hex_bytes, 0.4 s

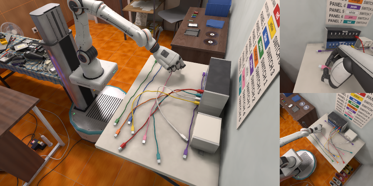R 203 661 838, 43 86 29, 65 -7 -76, 0, tips 25 52 154, 26 82 156, 9 64 89, -14 61 79, -31 59 72. Base. Camera 698, -4 73 68, 100 5 0

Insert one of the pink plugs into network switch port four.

7DD8507DB6FD7BE99FFFF80B8347E68127D87E5800800800800800800800800800800800800
